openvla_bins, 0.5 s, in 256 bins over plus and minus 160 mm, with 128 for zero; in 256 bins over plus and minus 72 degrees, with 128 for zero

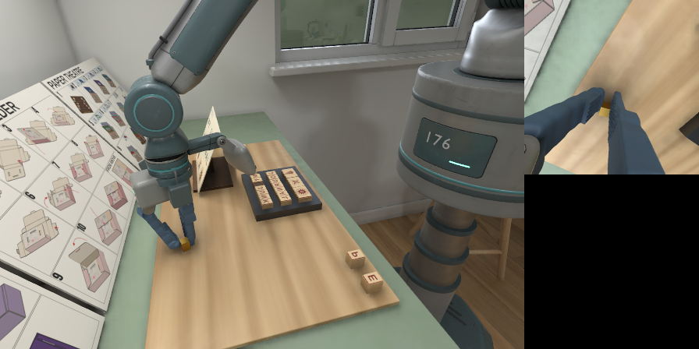R -142 117 516, 4 86 51, 84 -30 45, 13. Base. Camera 381, -4 -86 -51

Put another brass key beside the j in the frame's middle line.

159 67 123 128 128 128 21 128 128 128
